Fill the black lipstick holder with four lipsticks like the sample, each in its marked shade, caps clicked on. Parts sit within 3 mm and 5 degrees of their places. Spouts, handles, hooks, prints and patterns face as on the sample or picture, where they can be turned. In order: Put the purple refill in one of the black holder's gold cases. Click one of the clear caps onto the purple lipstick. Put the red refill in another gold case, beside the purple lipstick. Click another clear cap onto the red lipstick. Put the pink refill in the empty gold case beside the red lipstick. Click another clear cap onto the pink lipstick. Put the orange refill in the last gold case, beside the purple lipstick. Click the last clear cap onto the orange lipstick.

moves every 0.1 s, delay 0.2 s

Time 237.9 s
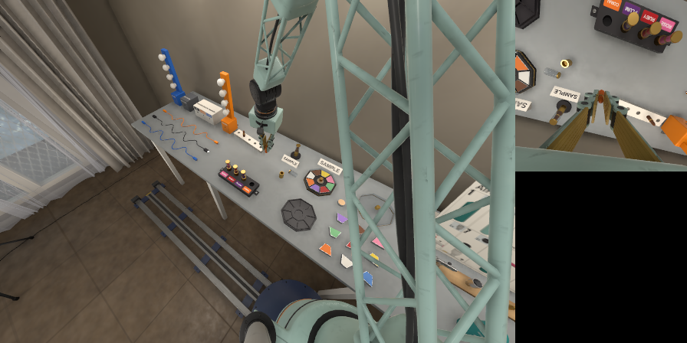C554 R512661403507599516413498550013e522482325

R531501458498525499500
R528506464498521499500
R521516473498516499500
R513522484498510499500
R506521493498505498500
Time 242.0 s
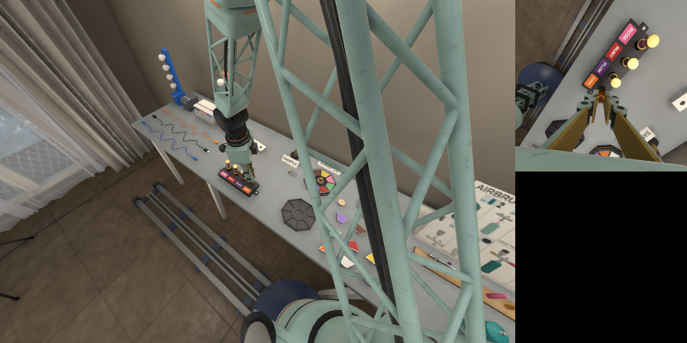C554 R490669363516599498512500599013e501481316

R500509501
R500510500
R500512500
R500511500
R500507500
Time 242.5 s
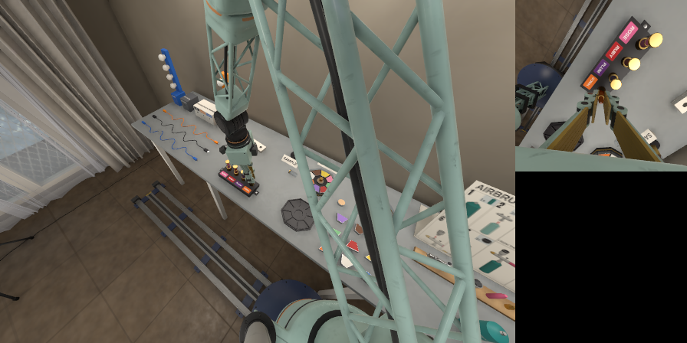C554 R490673364516599498512500599013e500483318

R500502500
hold
hold
R500502500500500500520
hold
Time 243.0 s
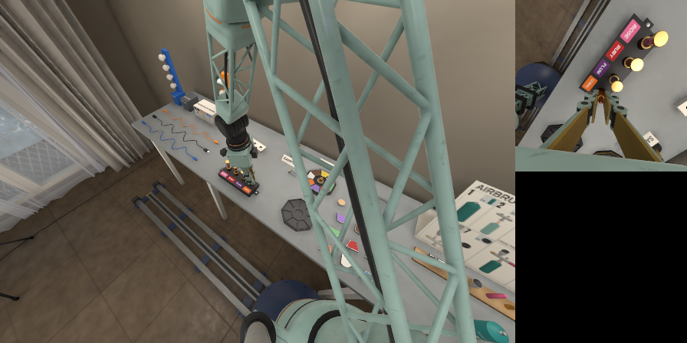C554 R490675364516599498512500599013e499485320

hold
hold
hold
hold
R500494500
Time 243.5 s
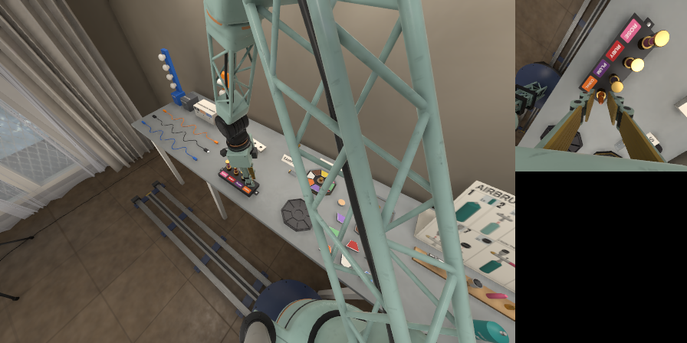C554 R490676364516599498512500599034e499486320

R500484500
R503474501500501500500
R507469502500502499500
R518476507499506499500
R533491513499511498500
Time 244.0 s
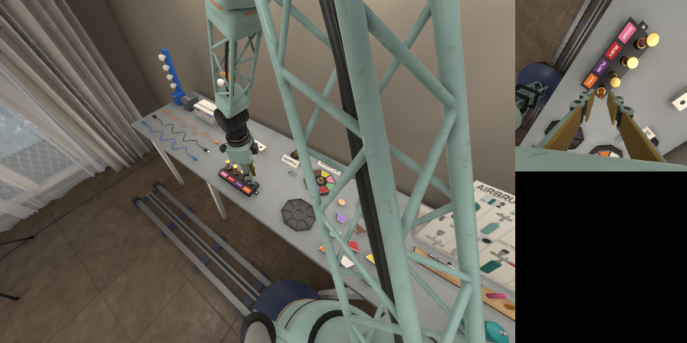C554 R491668364516599498513499599034e502481317

R545504519499514497500
R551508520499516497500
R553508521499517497500
R555509522499517496500
R554508522499517496500
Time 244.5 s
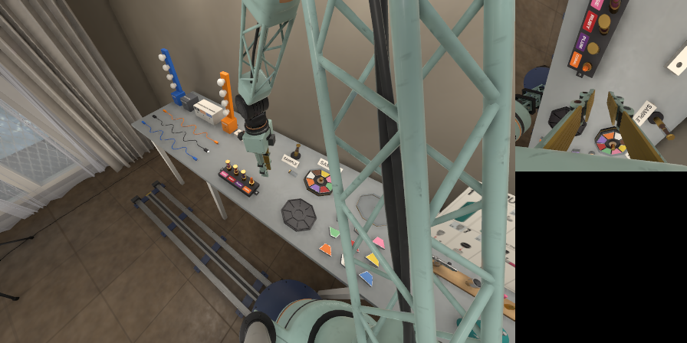C554 R511665372518598493535501594034e514480320

R553508522499517496500
R550510519499515496500
R541513515500512496500
R528515510501508497500
R515518504501504497500
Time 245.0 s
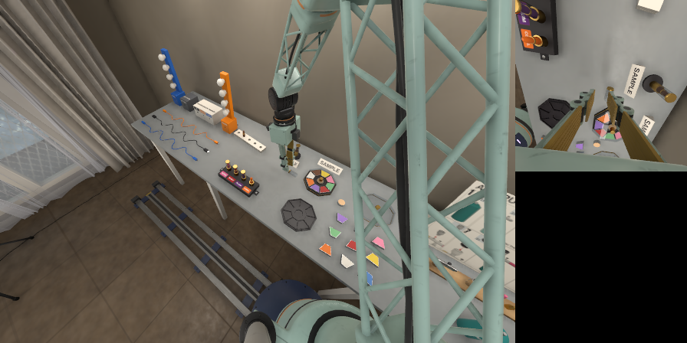C554 R538670383518597484561502579034e532488333

R505514500
R500507500
hold
R499500500
hold
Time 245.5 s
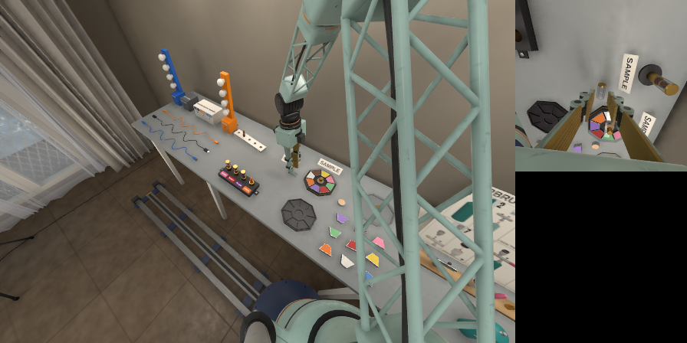C554 R544676385519597483566500575034e536493339

hold
R501507500
R501514499
R502520498
R502519498500499500500
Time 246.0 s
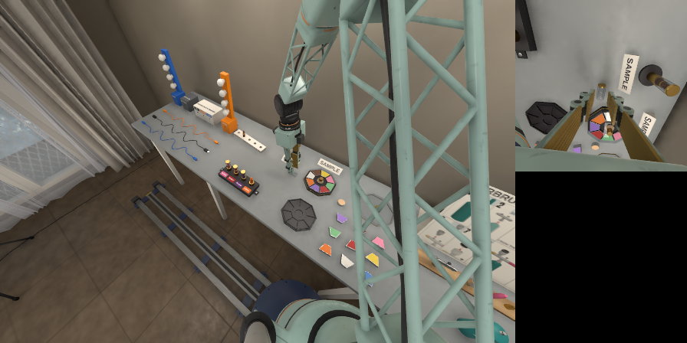C554 R544678385520597483566500575034e535494339

R502515499
R501509499
R500504499
hold
hold
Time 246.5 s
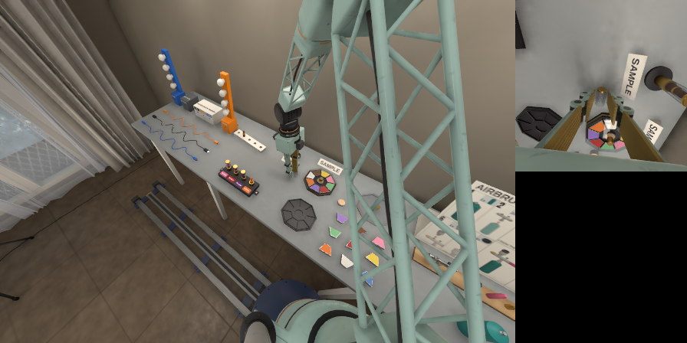C554 R545686384520597483565500576034e535499343

hold
R500500500500500500466
hold
hold
hold
hold
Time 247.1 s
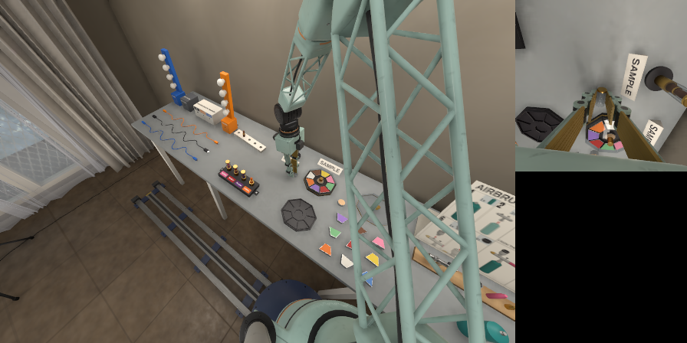C554 R545686384520597483565500576024e535499343

hold
R500496500
R500490500
R497486498499498502500
R491489497496496505500
R485491495493492509500
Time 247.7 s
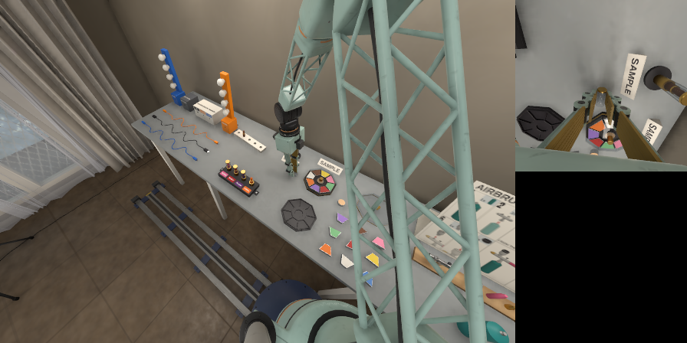C554 R545684384520597484565499576023e535498342

R479490494490489513500
R475488492490488518500
R474487492490488522500
R475488491491488524500
R475488492493488527500
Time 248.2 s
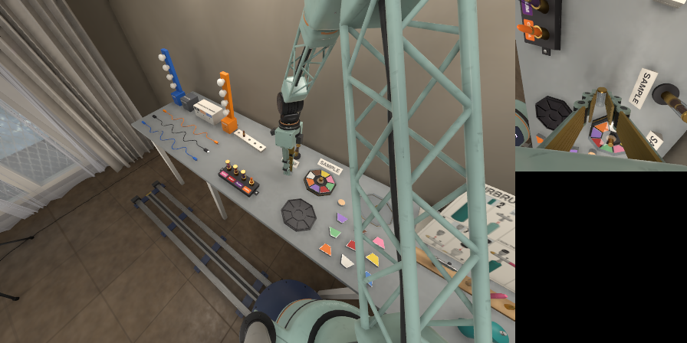C554 R536678381507596474550519584023e537496341

R475489491495489529500
R475488492497491530500
R475488492499492532500
R475488491501493533500
R476489490503495534500
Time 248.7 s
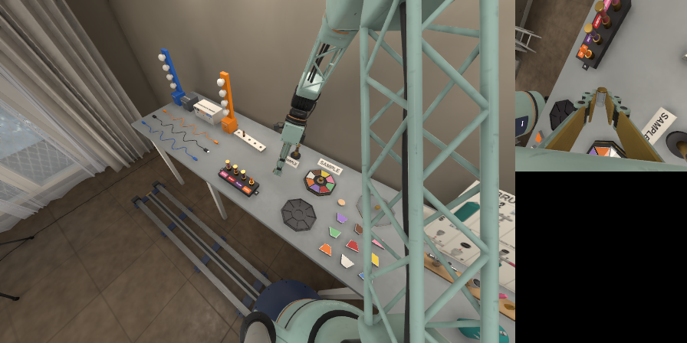C554 R523672376473589463516543589023e548497343

R475490490505497535500
R475489490508499535500
R474489490510502535500
R474489488512504534500
R473490488514507532500
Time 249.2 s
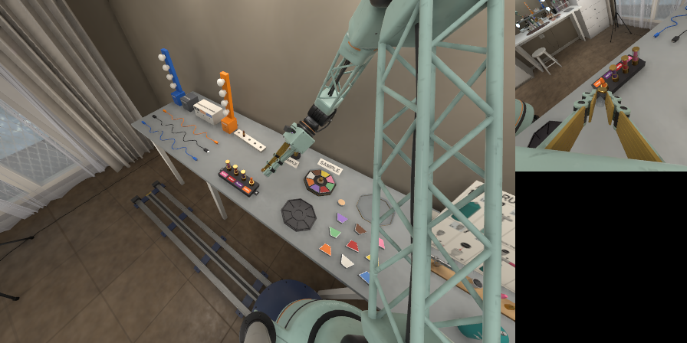C554 R509666370432564464483534592023e562505349

R476491490514509527500
R482494492511508520500
R489500495506505512500
R495508498502502506500
R498511499
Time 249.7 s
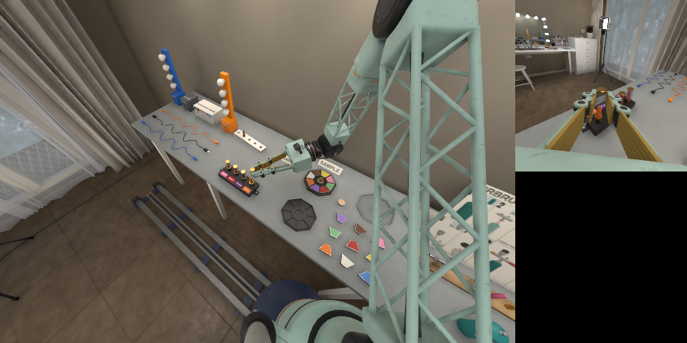C554 R496661365406531484484502599023e572519356

hold
hold
hold
R501504500
R500509500
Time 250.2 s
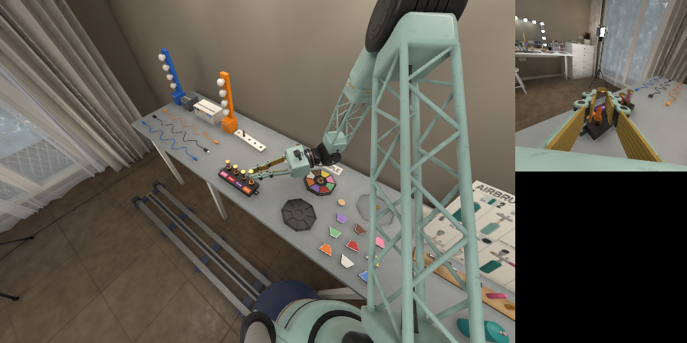C554 R495664364404526487486500599023e573525359

R500513500
R500515500
R500515500
R500514500500501499500
R500512500
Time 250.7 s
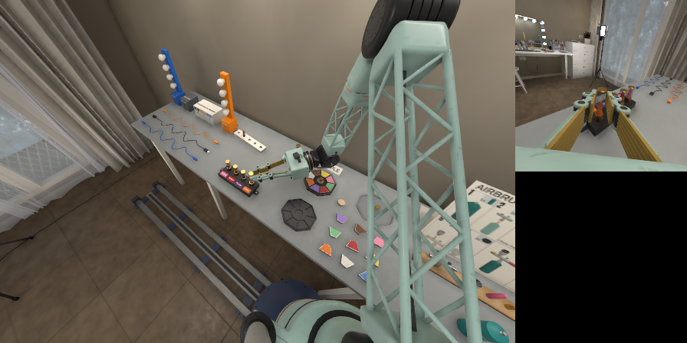C554 R495669364404526486486500599023e574530362

R500514500500500499500
R498514500
R499511500
R499509500
R498507500
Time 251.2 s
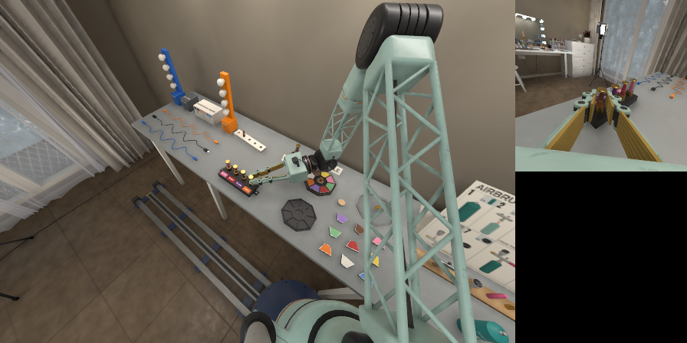C554 R495675364404525486486500599023e574536365

R499500499
R500494500
R500492500
R500494500
hold
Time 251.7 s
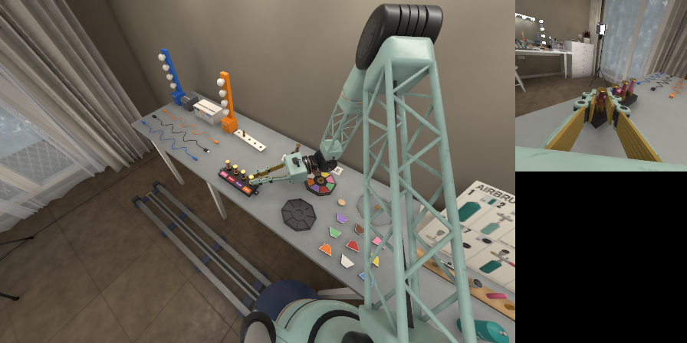C554 R495675364404526487486500599023e574535364

hold
hold
R500505500
R500510500
R500508500
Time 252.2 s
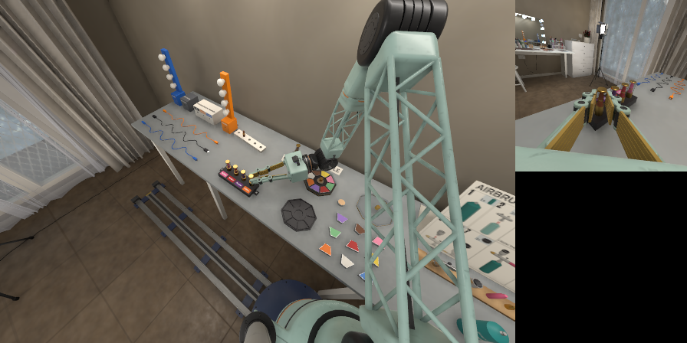C554 R495673364404526487486500599023e574534363

hold
hold
R500502500500500498511
R500502500500500499500
hold
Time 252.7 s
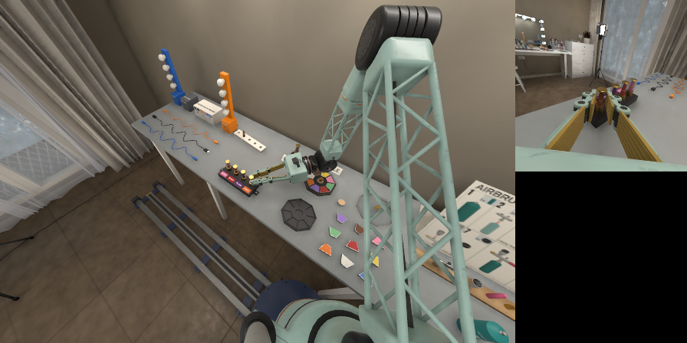C554 R495675364404525487486500599023e574537365

hold
R501498500
R506493501
R513485502
R523472503
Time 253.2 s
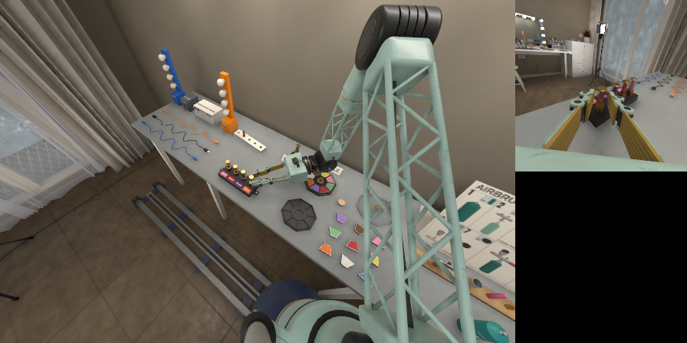C554 R495676364404526487486500599034e575536364

R529463504
R529456503
R524457503
R516466502
R509478502
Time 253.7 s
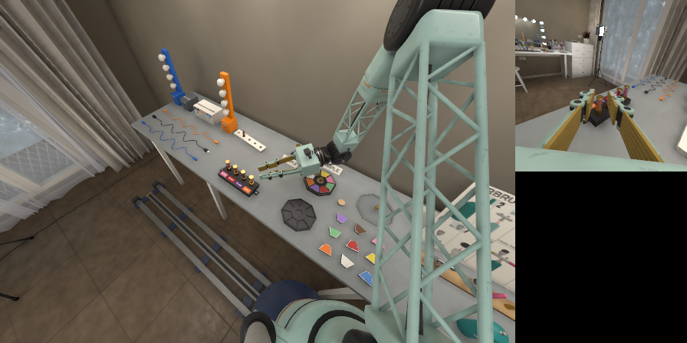C554 R507660366404526488487500599034e583522356

R503490502
R501497501
hold
hold
hold
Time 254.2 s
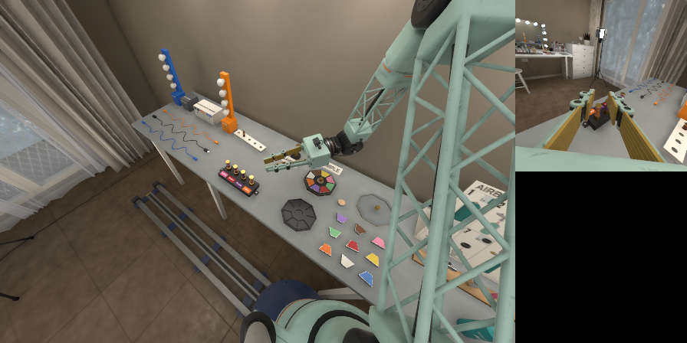C554 R512650366405527487486500599034e585512350

hold
hold
hold
hold
hold
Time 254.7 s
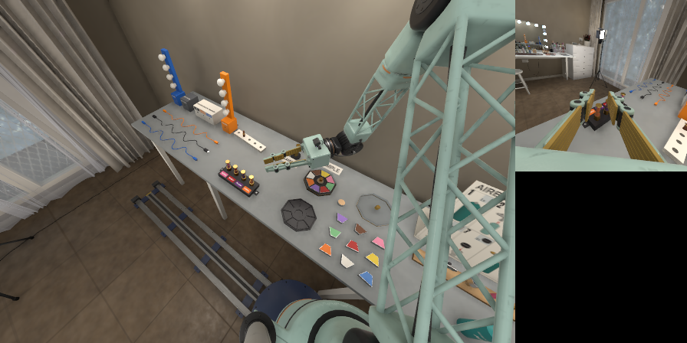C554 R512650366404526487486500599034e586513350

hold
hold
hold
hold
hold
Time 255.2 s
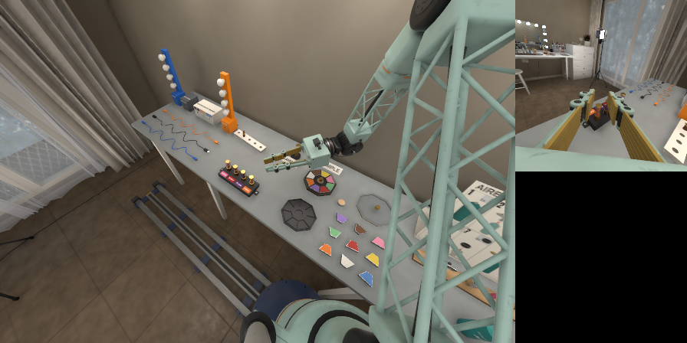C554 R512650366404526487486500599034e586513350

done
